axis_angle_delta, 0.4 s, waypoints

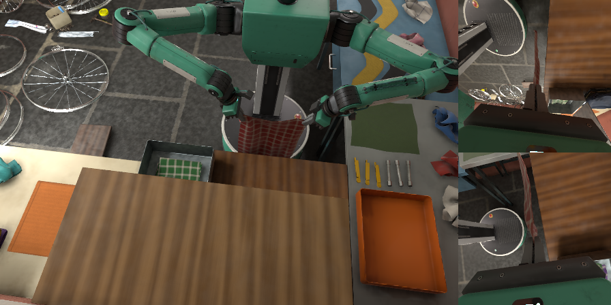R 452 -121 231, 0 41 -91, 100 -1 0, 2. L 452 125 247, -9 -46 -88, 98 -20 1, 2. Base. Camera 1161 -70 1277, -46 -7 -88, -13 99 -1

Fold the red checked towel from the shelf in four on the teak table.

right position: 5.1 0.1 -3.7; rotation: -0.14 0.99 0.00 2.6; gripper: 0.1
left position: 5.4 0.0 -3.9; rotation: 0.03 0.53 0.85 5.5; gripper: 0.0
base: 0.0 0.0 0.0
